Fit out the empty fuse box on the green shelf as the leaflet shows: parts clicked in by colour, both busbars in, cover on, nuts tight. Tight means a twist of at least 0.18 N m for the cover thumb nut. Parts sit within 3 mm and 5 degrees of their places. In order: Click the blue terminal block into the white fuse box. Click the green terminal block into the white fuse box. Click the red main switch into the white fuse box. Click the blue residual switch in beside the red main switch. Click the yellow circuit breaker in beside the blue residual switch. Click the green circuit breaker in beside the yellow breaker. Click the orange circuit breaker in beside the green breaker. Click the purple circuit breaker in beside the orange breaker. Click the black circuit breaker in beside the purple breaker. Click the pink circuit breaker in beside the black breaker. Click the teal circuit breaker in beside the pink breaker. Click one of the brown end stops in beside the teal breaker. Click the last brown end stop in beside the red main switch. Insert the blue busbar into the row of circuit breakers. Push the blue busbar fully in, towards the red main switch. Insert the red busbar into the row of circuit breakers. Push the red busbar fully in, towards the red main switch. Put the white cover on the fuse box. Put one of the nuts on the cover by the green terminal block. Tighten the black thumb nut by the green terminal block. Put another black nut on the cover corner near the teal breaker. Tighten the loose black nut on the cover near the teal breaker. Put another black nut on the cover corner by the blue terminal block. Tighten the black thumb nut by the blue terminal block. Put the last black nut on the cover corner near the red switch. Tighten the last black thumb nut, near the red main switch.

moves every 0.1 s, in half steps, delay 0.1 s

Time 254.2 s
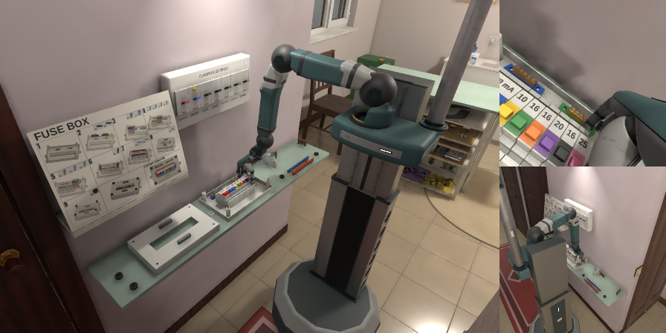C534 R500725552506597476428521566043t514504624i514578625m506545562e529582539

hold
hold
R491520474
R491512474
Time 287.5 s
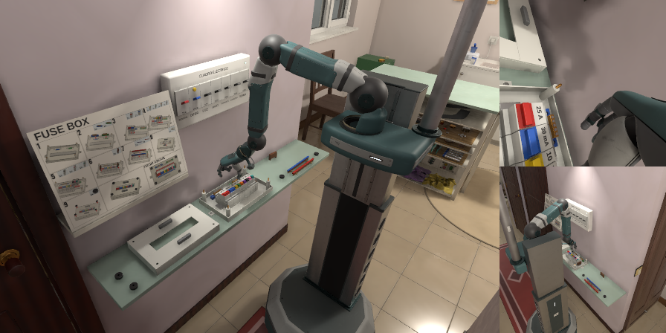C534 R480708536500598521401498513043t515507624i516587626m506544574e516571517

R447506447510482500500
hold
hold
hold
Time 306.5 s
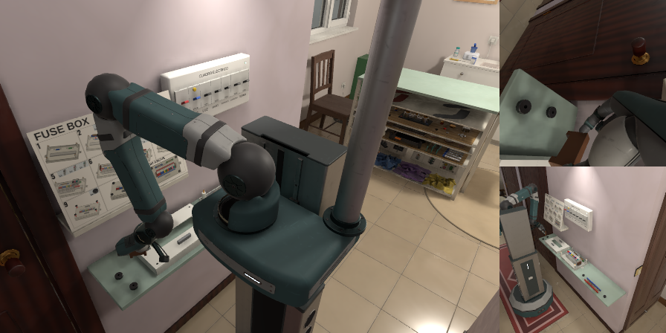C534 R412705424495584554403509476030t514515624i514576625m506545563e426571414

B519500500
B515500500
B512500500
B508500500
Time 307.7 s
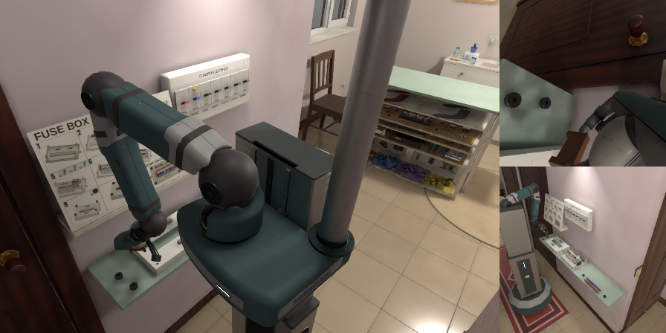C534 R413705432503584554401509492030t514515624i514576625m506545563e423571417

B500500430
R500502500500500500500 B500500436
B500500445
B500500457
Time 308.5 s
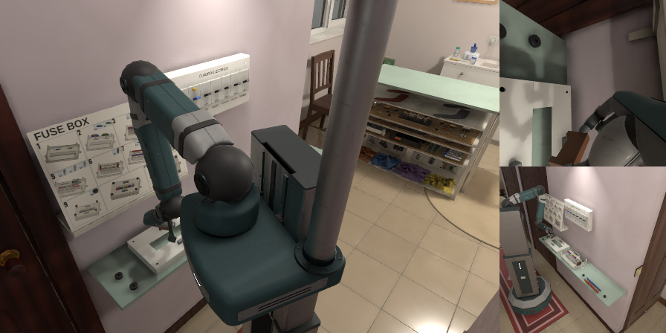C534 R429705454517584551402509518030t514515624i514576625m506545563e436571439

hold
hold
R516508523500508500500
R533512549502516500500
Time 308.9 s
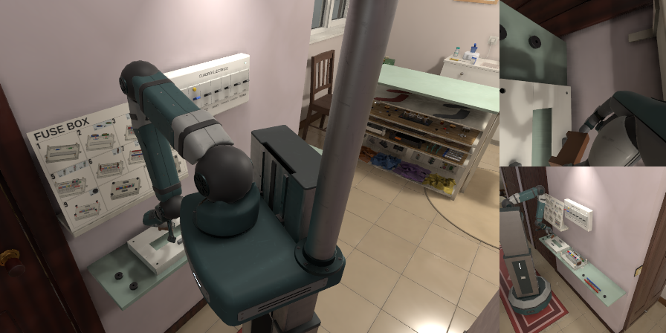C534 R429705454518584551402509518030t514515624i514576625m506545563e436571439

R548516570502522500500
R553518582502526500500
R559518587502526500500
R559518587502524500500
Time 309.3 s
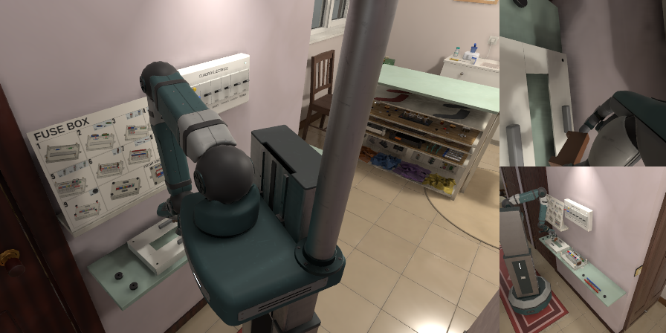C534 R439708469525584548407508535030t514515624i514576625m506545563e445573447

R561520585502524500500
R561520587502522500500
R561520587502520498500
R559522585502520498500
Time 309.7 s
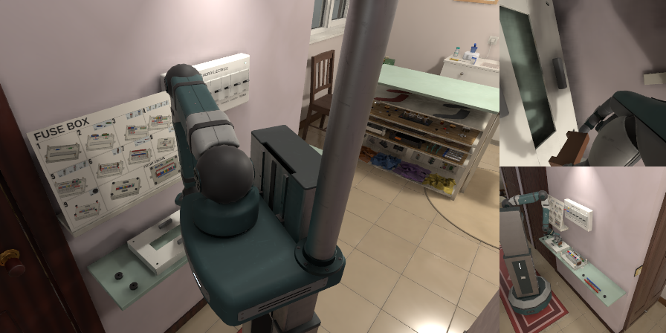C534 R452712487533583544414508550030t514515624i514576625m506545563e458577454

R557526582502518500500
R556528580502516498500
R551528573502514498500
R543526561500510498500
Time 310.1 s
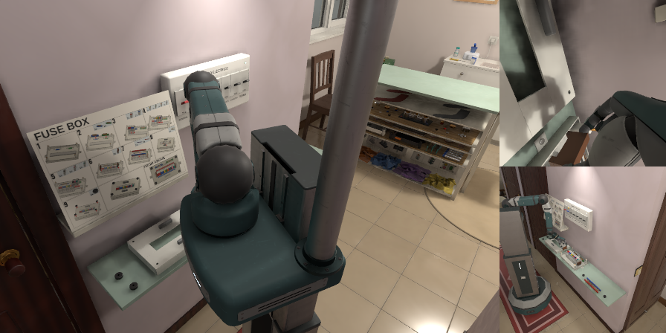C534 R464717504539583541421508561030t514515624i514576625m506545563e469582459

R532522547500508498500
R524516535500506500500
R513510519
R505504507
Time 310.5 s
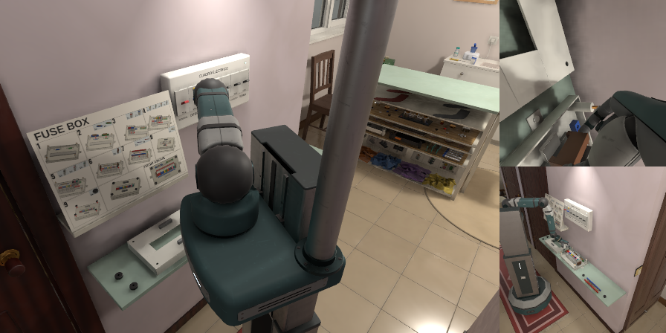C534 R470721513542582538424508565030t514515624i514576625m506545563e475588461

hold
R500502500502500500500
hold
hold
hold
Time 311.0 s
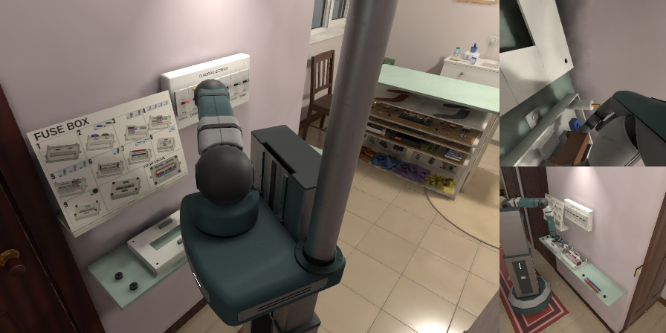C534 R471721513542582539424508565030t514515624i514576625m506545563e475588461

hold
hold
R498504498
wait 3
R500510502
R500516502
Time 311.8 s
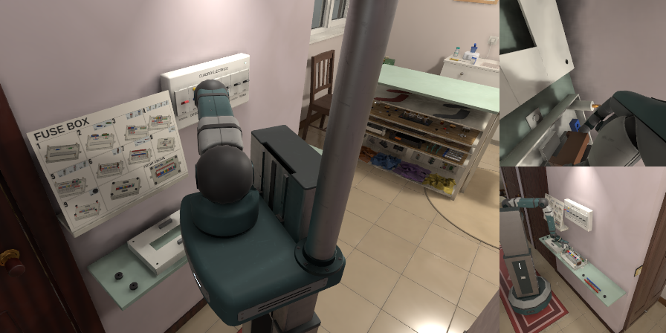C534 R470721513542582539424508565030t514515624i514576625m506545563e475589461

R502518502
R504514503500502500500
R504514503
R502514502
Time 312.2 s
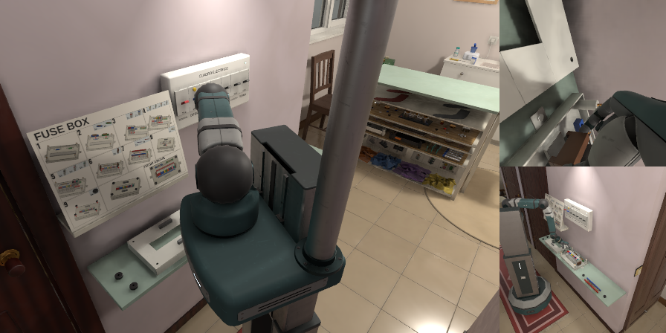C534 R471724514542582539425508565030t514515624i514576625m506545563e475591461

R500516502
R500514502
R500510500
hold
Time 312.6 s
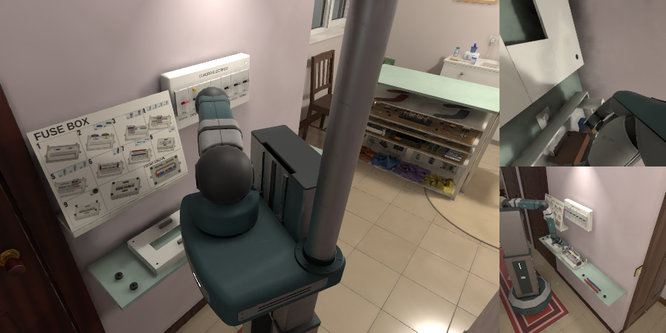C534 R471727514542582538425508566030t514515624i514576625m506545563e475594461

hold
R500512500
R500522500
R500526498
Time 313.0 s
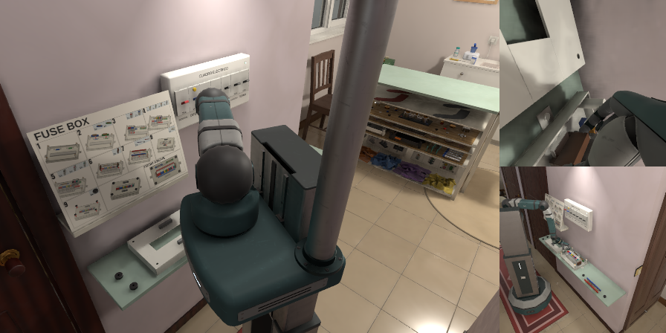C534 R471728514542582539425507566030t513515624i514576625m506545563e475595461

R500530498
hold
R500526498
hold
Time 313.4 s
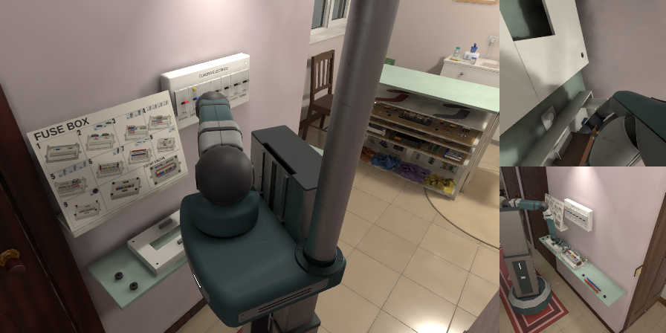C534 R471729514542582540425506566031t510515624i514575625m506545563e475597461

hold
R498516498
R498508498
R498504498
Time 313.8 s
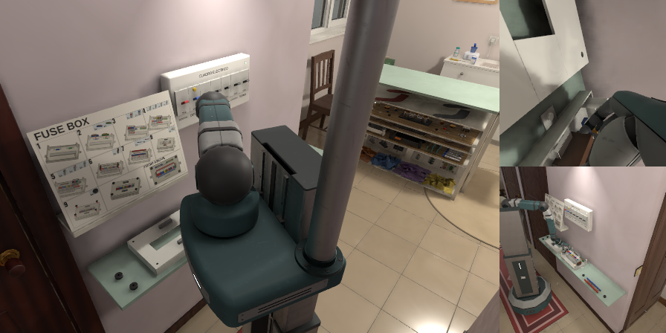C534 R471729514542582539425506566031t510515624i514575625m506545563e476597461

R499502496
R499500496
R499498496
hold
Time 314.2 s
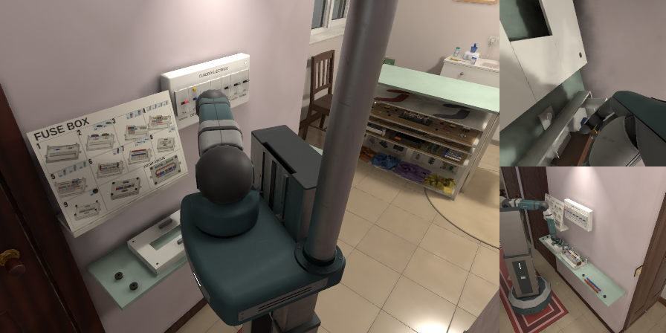C534 R471728514542582539425507566031t512514624i514575625m506545563e475596461

R499498496
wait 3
R501496496
hold
hold
R499496496
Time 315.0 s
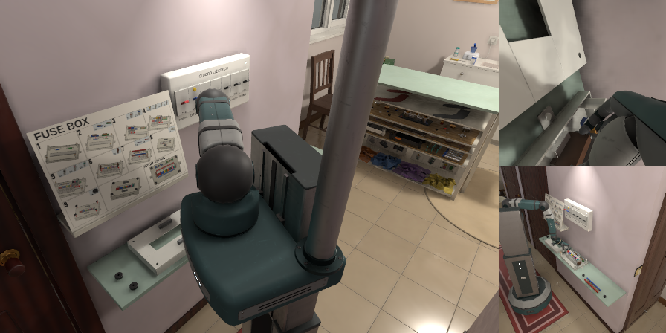C534 R471728514542582539425507566031t512514624i514575625m506545563e475595461

Rt503525496
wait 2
R498500498t502513498i502488498
R498502498t500500499i500499500
Rt500498500i500502500
R501498496t501496500i500504500
R500480498t501492500i500510500m500499503
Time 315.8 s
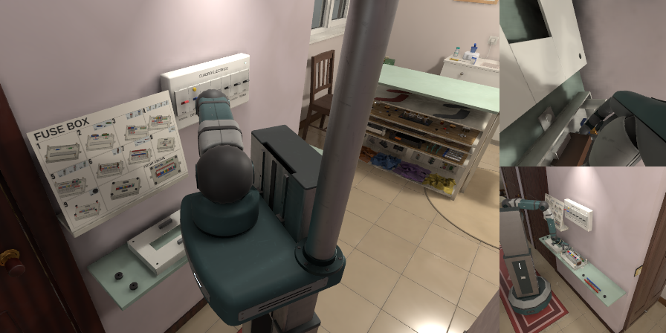C534 R471728514542582539425507565034t511512624i514577625m506545563e475596461

R502460500t502494500m500499507
R502446502t503498500i501506500m500498507
R502444500m500499507
R500464500i501500500m500500505
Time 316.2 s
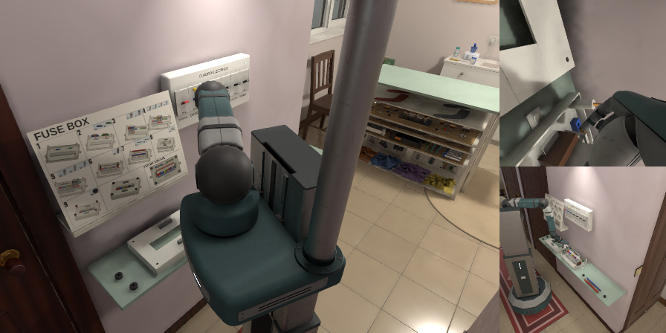C534 R471721514542582539425507565044t513506624i514586625m506544569e475588461

hold
hold
hold
hold
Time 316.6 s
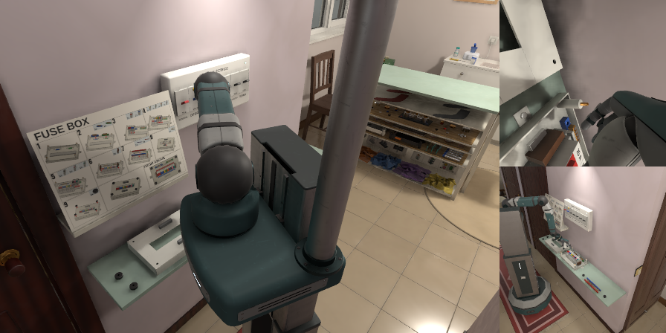C534 R471716514542582538425508565043t515507624i515586625m506544574e475583460

hold
R500502500t500498501i500503501m500500505
Rt500493501i502510501m499501521
Rt500486500i504515500m498528544
Rt500484498i505515498m498555544
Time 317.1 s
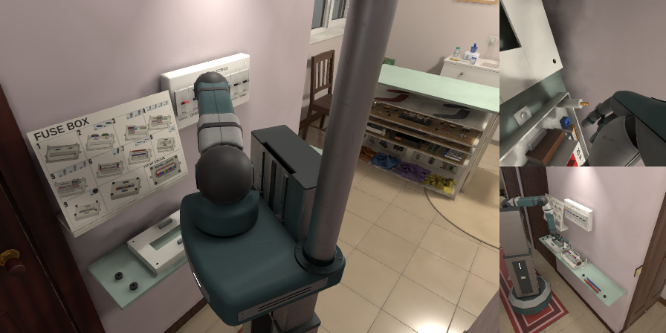C534 R471716514542582538425508565052t515502625i516594626m506543589e475583460

R498502500i504509498m499552527
Rm500533508
Rm500517500
Rm500509499
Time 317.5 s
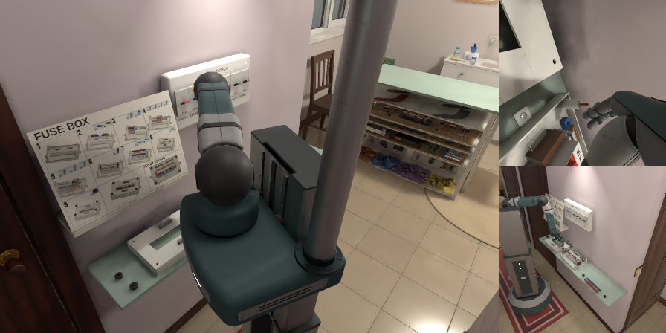C534 R471716514542582538425507565096t515488623i521606624m504600627e475583460

hold
R499500496t500510501i500495501m500495499
R490494478497504507500t500516501i500488501m500488499
R476486457495510515500t500515501i500486501m500488500
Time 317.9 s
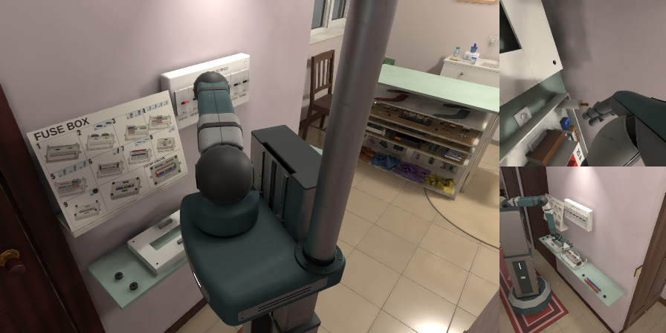C534 R470715513541583538425507566093t515494624i521602625m504602625e475583460

R465482436492516523500t500512500i500489500m500487500
R460482423491520527500t500513500i500489500m500487500
R461486415490520529500t500513500i500489500m500488500
R464492412488522528500t500512500i500489500m500488500
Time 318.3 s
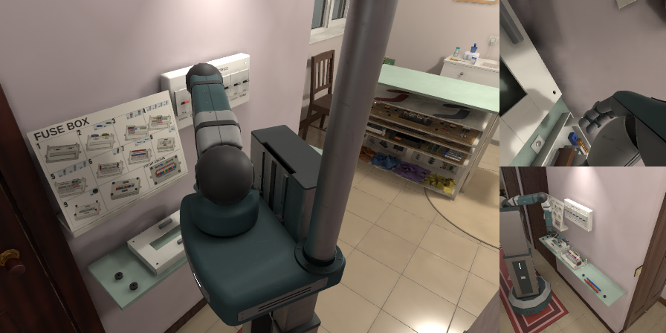C534 R462711499530591529433499574059t515511624i521586626m504585625e471577458

R464498412488522530500t500510500i500488500m500488500
R464500412488522530500t500509500i500488500m500488500
R465500410486520528500t500509500i500487500m500488500
R466500412486518528500t500500499i500498500m500499500
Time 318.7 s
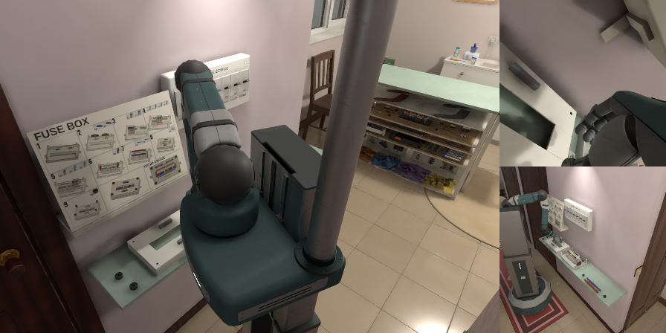C534 R454711479513598517447492584032t515524625i521571626m504570625e464574456

R467500416487518526500t501509498i500493498m500497499
R469500427488514522500t500503500i500497500m500496500
R480500455493508515500t500502500m500496500
R493502482t500498500i500501500m500501500
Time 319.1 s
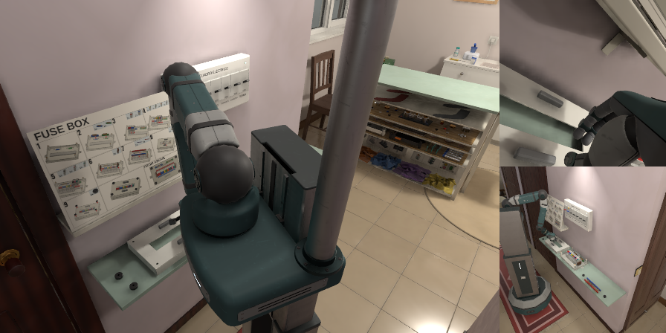C534 R448710463498600508458491590020t515530624i521564625m504565625e457575453

R499504496t500508498i500494498m500498499
Rt500501501i500499500m500499501
Rt500505499i500496499m500498499
Rt501511497i500492498m500495499
